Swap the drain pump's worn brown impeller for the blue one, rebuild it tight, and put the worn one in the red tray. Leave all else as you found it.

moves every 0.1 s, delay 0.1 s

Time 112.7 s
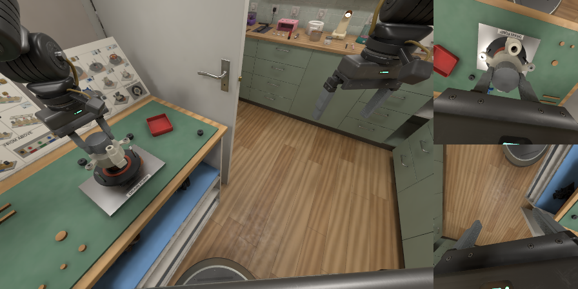C548 R577564332500600500400500496110e620490286 L425583330500600500445500416051e380497288

L507477505
L511480509
L515484512
L517488514
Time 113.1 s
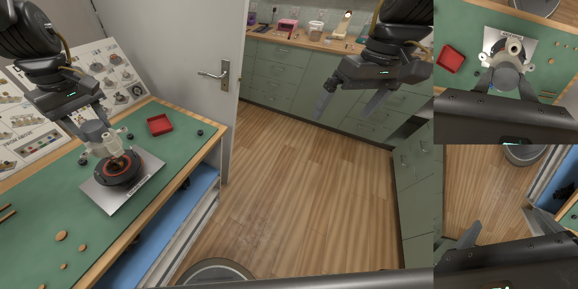C548 R577564332500600500400500496110e620490286 L427574332501600500445500416051e384492287

L519493515
L519496516
L519499515
L519501515
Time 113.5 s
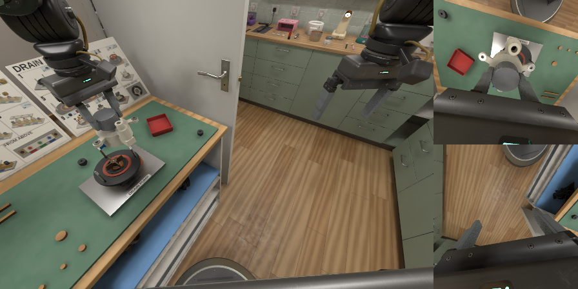C548 R577564332500600500400500496110e620490286 L435570338500600500445500416051e392490292

L519504515
L519506516
L519507515
L518509514
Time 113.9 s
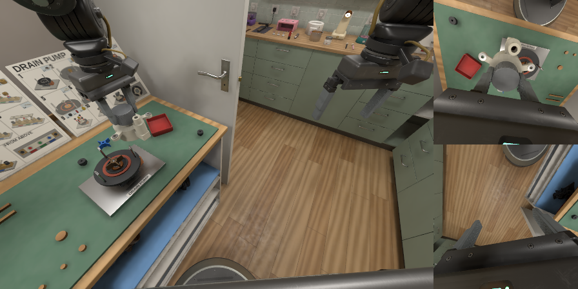C548 R577564332500600500400500496110e620490286 L442572344500600500445500416051e400491298

L517510514
L516512514
L516513513
L516514512
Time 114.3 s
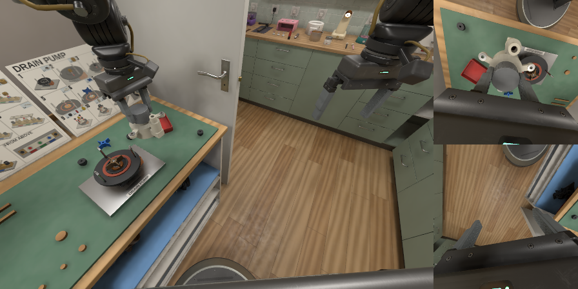C548 R577564332500600500400500496110e620490286 L450576350500600500445500416051e408494304

L515516511
L513517511
L512518510
L511519509
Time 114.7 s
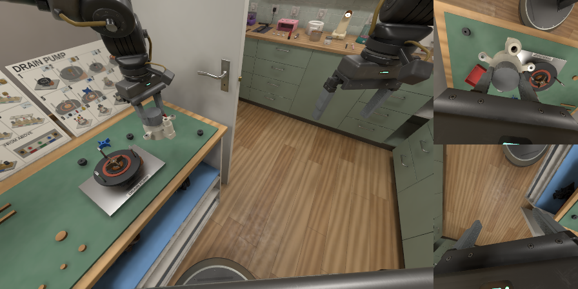C548 R577564332500600500400500496110e620490286 L456583355500600500445500416051e413498310

L510520508
L509522507e511511511
L508522506
L507523505
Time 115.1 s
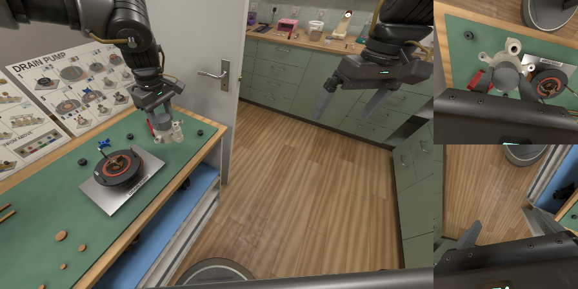C548 R577564332500600500400500496110e620490286 L460592358500600500445500416051e418503315

L505523504
L503524503
L502524502
L502523501
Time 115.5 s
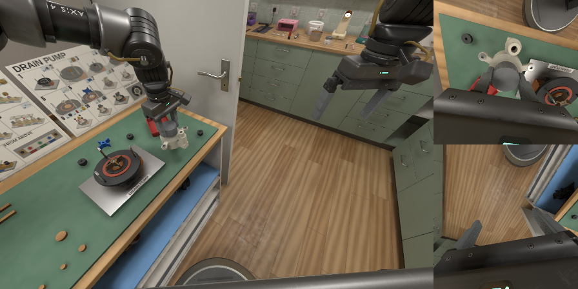C548 R577564332500600500400500496110e620490286 L463602360500600500445500416051e420509319

L501521500
L500517499
L500509499
hold
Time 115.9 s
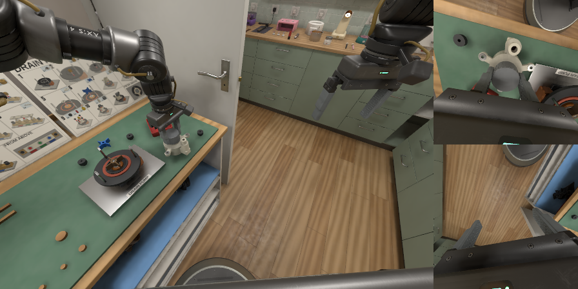C548 R577564332500600500400500496110e620490286 L463611360500600500445500416051e420515322

hold
hold
L500500500500500500517
hold
hold
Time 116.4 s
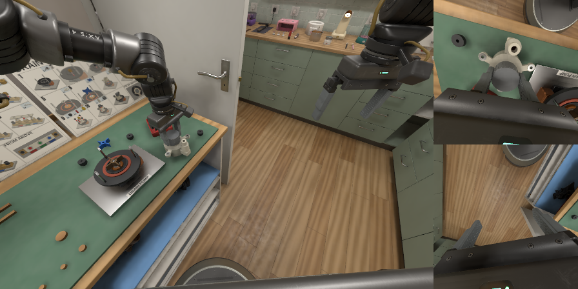C548 R577564332500600500400500496110e620490286 L463611360500600500445500416055e420515322

hold
hold
hold
L500492500
L500476500
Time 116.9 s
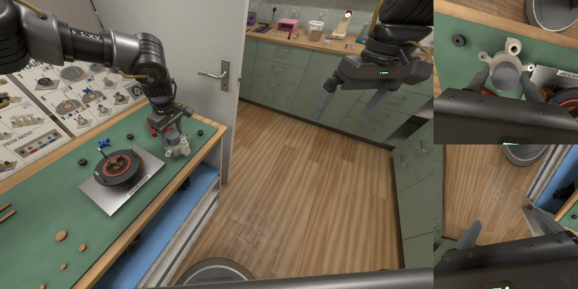C548 R577564332500600500400500496110e620490286 L463611360500600500445500416068e420515322

L495463496500496500500
L486457488500488500500
L473461477500481500476
L460471468500476500500
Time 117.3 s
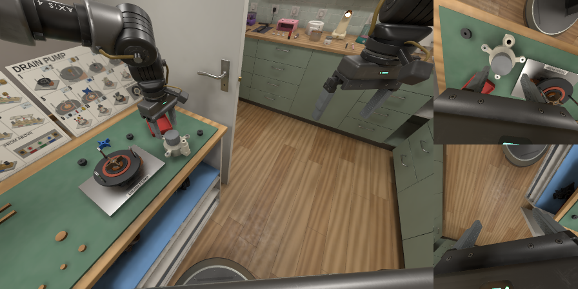C548 R577564332500600500400500496110e620490286 L459596358500600500454500411068e417507317

L451481461499474500500
L448489458499473500500e446493466
L448495458499473501500
L450500458499474501500
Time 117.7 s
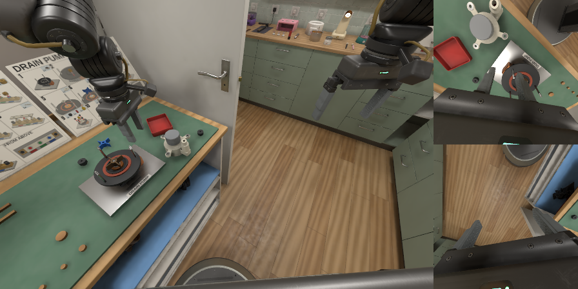C548 R577564332500600500400500496110e620490286 L440589342501600501490501401044e396502305

L460508466499478500500
L473517478499485500500
L486523489499492500500
L495525496
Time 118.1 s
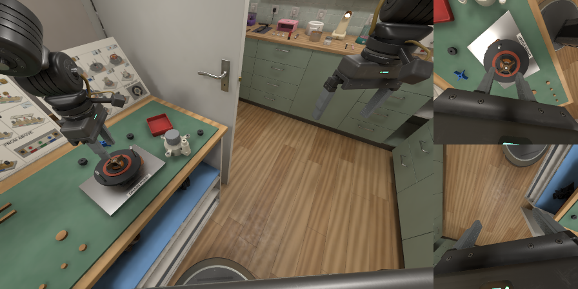C548 R577564332500600500400500496110e621490287 L425593331501600500517500401044e379505295

L500520499
L501510500
hold
L499500500
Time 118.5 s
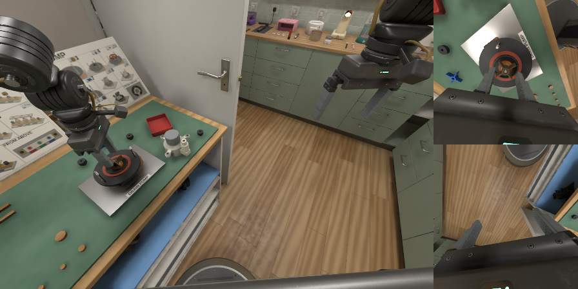C548 R577564332500600500400500496110e620490286 L425600330500600499518499402044e377510296

hold
L500500500
hold
hold
hold
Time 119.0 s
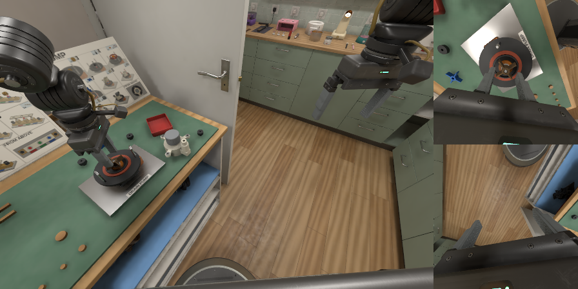C548 R577564332500600500400500496110e620490286 L425600330500600500518500402044e377510296

L500505500500499500500e502499501
L500510500500498500500
L500512500
L500511500
L500509499
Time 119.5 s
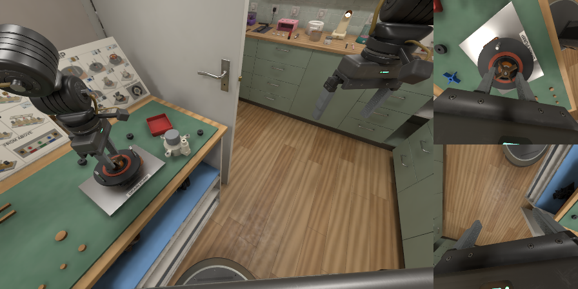C548 R577564332500600500400500496110e620490286 L425603330500600500519500402044e377511297

L500507499
L500504500
L500502500
hold
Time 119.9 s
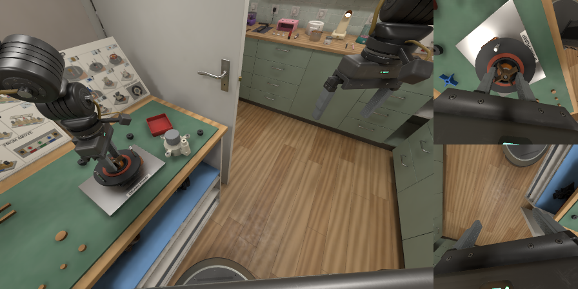C548 R577564332500600500400500496110e620490286 L425606330500600500519500402044e377513298

L500500500500500500470
L500500500
hold
hold
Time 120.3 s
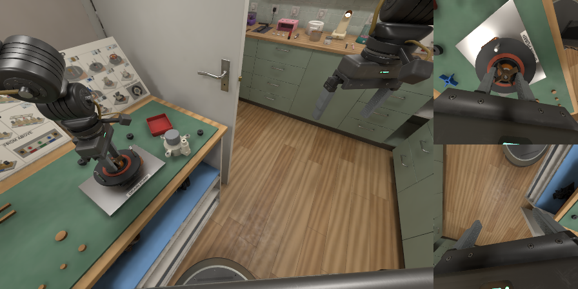C548 R577564332500600500400500496110e620490286 L425606330500600500519500402036e377513299

hold
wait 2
L500498500
L500495500
L500490500
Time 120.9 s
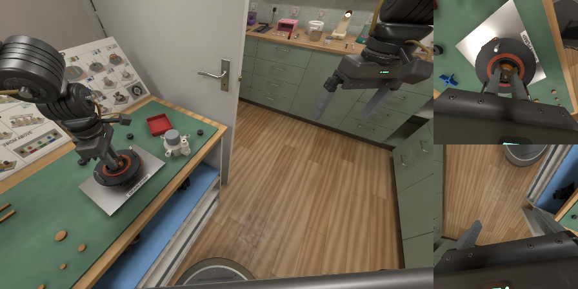C548 R577564332500600500400500496110e620490286 L425606330500600500519499402023e377513298

L500486499
L500481499
L500479500
L500480500
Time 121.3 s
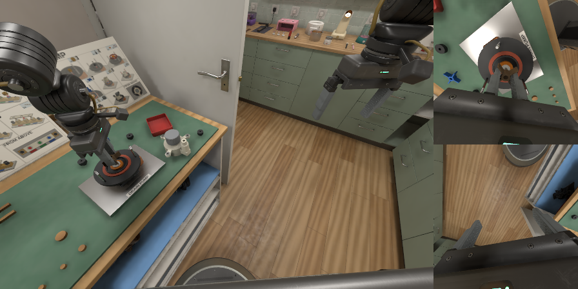C548 R577564332500600500400500496110e620490286 L425600330500600500519500402023e377510296

L500482500
L500487500
L500493500
L500497500
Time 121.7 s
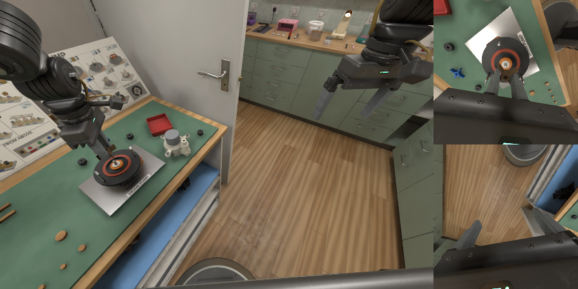C548 R577564332500600500400500496110e620490286 L425593330500600500520500402023e377506294

hold
hold
hold
L503496511500499500500
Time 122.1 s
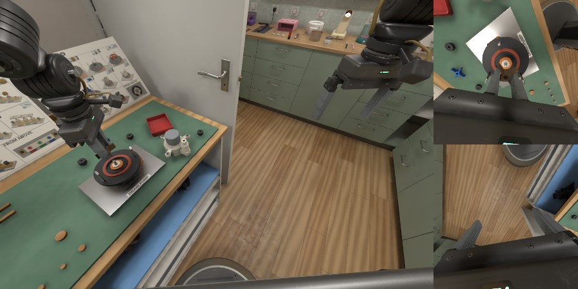C548 R577564332500600500400500496110e620490286 L425592330500600500519500402023e377506293

L506493524500498500500
L510498541500497501500e526496522
L513505553501497501500e533501530
L514512559501496500500e537508535
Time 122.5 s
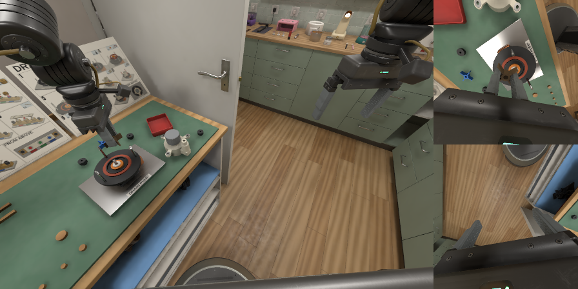C548 R577564332500600500400500496110e620490286 L428591342500600499522499403023e383505298

L514515559501496500500
L513518558501496500500
L513519557501497500500
L513522557501496500500
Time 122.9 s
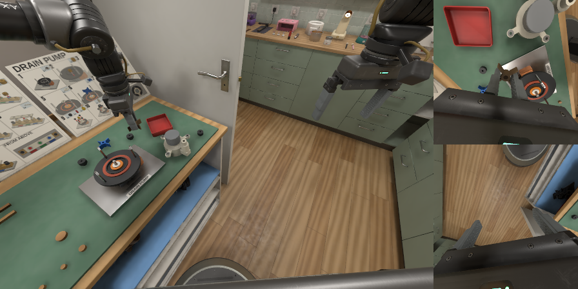C548 R577564332500600500400500496110e620490286 L434598365500600499528499404023e400510312

L514523556501496500500
L512526552501497501500
L510527545501497501500
L507525531e541541517
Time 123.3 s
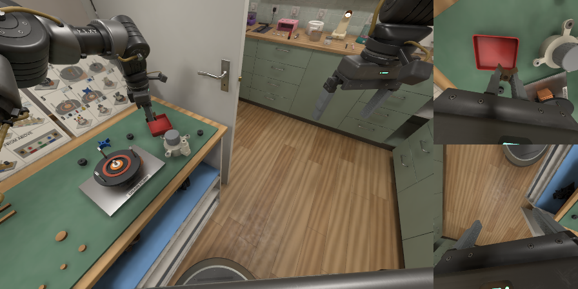C548 R577564332500600500400500496110e620490286 L439607387500600499533499405023e422522325

L504521517502499500500
L501513506
hold
L500500500
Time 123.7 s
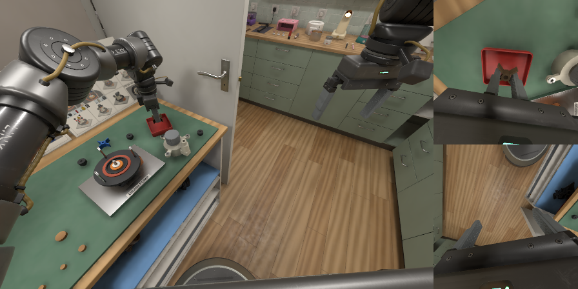C548 R577564332500600500400500496110e620490286 L441614393500600500534500406023e433534330

L500500500
hold
L500503500
L499510500
